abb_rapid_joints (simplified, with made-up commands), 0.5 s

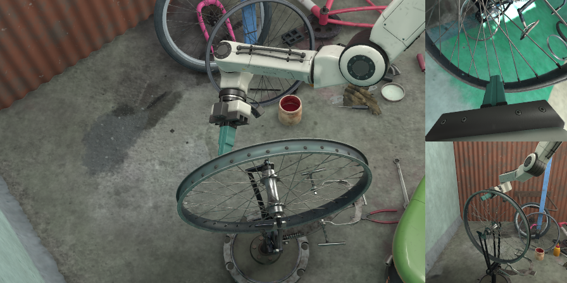R joints 121 -27 -124 63 50 -100 -69, 662 401 775, -39 88 -27, -81 -18 55, 0. Torso joints 508. Camera 266 839 1761, 38 -38 -84, -82 -56 -11
MoveAbsJ [120.8,-26.9,-123.6,63.0,50.0,-100.0,-68.7], v10, fine, tool0;
g_MoveTo 0.0;
Set_torso [507.8];

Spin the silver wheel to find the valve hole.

MoveAbsJ [119.9,-27.0,-123.1,62.7,50.0,-98.7,-68.3], v10, fine, tool0;
